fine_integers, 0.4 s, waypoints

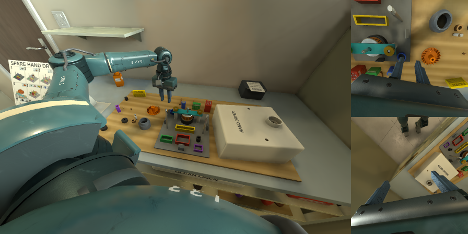R 391 -141 434, 0 0 -100, 0 100 0, 110. L 440 437 133, 1 1 -100, -32 95 0, 30. Base. Head 42 43. Camera 91 56 484, 54 49 -68, 67 -74 0
39138,-14142,43450,6,31413,19,11000,44037,43730,13253,-5039,30871,46,2985,0,0,0,7314,7500

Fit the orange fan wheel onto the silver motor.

39155,-14165,43406,9,31416,19,11000,42151,52654,8269,-12523,28718,33,2985,2,-19,-3,7301,7494
